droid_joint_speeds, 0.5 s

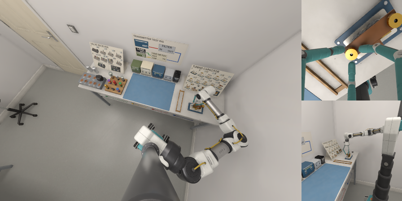R joints 77 34 -90 98 78 -85 -157, 590 -119 82, -1 0 -100, -75 -66 1, 31, tips 0 -22 199, 19 11 199, -19 11 200. Torso joints 456. Base. Camera 25 27 1103, 28 22 -93, 61 -79 0

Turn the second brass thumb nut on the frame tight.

[0.01, 0.00, -0.02, -0.01, 0.01, 0.02, 0.12, 0.95, 0.000, 0.007, 0.000, -0.012, -0.007, 0.000, 0.014, -0.007, -0.001, 0.001, 0.000, 0.000, 0.000]
